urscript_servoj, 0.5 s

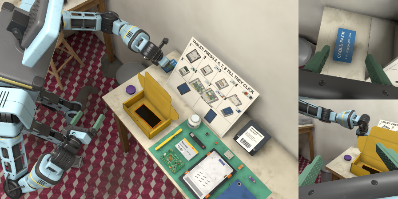R joints 26 40 20 136 -66 64 -62, 382 -211 234, 32 95 -7, 88 -27 39, 110. L joints 102 22 -70 73 -143 93 83, 697 221 72, 43 34 -84, 64 -77 2, 74. Torso joints 374. Base. Camera 669 -712 1261, -4 50 -86, 100 7 0
servoj([0.4565, 0.7060, 0.3540, 2.3744, -1.1470, 1.1123, -1.0773]) # right
rq_move(0) # right
servoj([1.7766, 0.3885, -1.2202, 1.2690, -2.4882, 1.6278, 1.4545]) # left
rq_move(82) # left
set_torso([0.374])
set_base([0.000, 0.000, 0.0000])

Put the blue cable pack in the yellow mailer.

servoj([1.7321, 0.3812, -1.2356, 1.1610, -2.5159, 1.5220, 1.4371]) # left
